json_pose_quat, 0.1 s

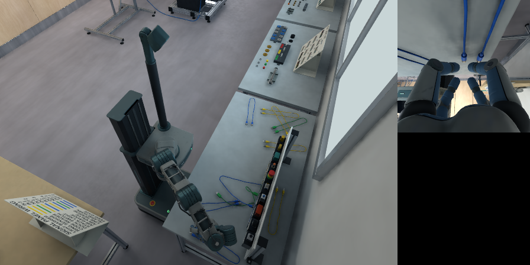R 417 -306 55, -65 8 -76, -61 -64 46, 33, tips 0 -26 158, 26 0 158, 0 26 157, -26 0 158. Base. Camera 589 -611 1385, -27 53 -81, 90 44 -1
{"arm": {"position": [0.417, -0.306, 0.055], "rotation": [0.114, 0.844, -0.408, -0.330], "gripper": 0.033, "thumb": [0.000, -0.026, 0.158], "index": [0.026, 0.000, 0.158], "middle": [0.000, 0.026, 0.157], "ring": [-0.026, 0.000, 0.158]}, "base": [0.000, 0.000, 0.000]}

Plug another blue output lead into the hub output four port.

{"arm": {"position": [0.414, -0.306, 0.038], "rotation": [0.117, 0.839, -0.411, -0.337], "gripper": 0.032, "index": [0.025, 0.000, 0.158], "middle": [0.000, 0.027, 0.158]}}
